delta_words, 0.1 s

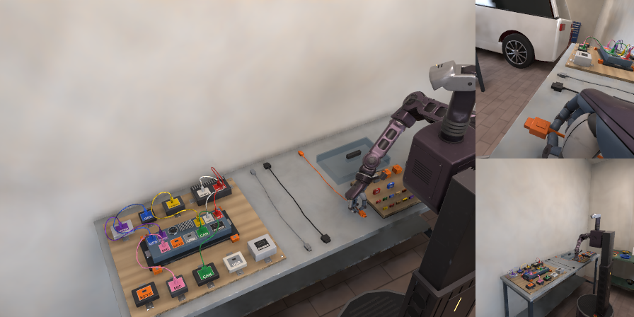R 387 1270 1123, 17 86 -49, -93 -2 -37, 0, tips 14 30 90, 16 45 92, 6 37 53, -8 34 48, -18 34 43. Base. Camera 1311, -4 65 75, 100 6 0

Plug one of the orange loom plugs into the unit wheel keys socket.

R left 5 up 53 away 11 tipaway 6 ccw 3 tipleft 5 open 1t502509496i502491495m500500500r499501499l500501499 B500500500
